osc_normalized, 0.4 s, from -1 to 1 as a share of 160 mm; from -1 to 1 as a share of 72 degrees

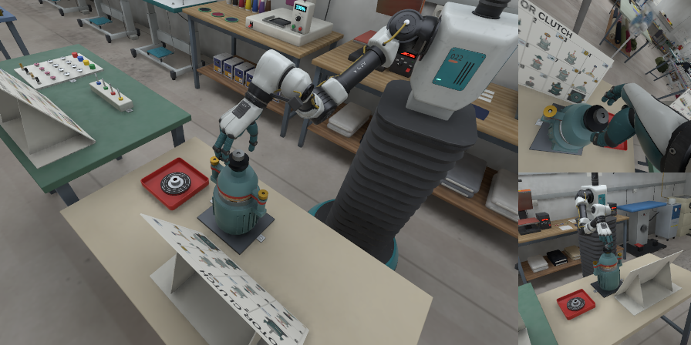R 564 -436 306, -1 -1 -100, 91 -41 0, 68, tips 15 5 124, 24 88 125, 6 88 125, -10 41 64, -21 39 57. Base. Camera 1012 -171 770, -64 -28 -71, -48 87 8

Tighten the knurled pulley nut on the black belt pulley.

[0.071, 0.001, -0.006, 0.001, -0.002, 0.207, -0.43, 0.000, 0.000, 0.000, 0.000, 0.000, 0.000, 0.000, 0.000, 0.000, 0.000, -0.008, 0.010, -0.002, 0.000, 0.010, 0.000, 0.000, 0.000]
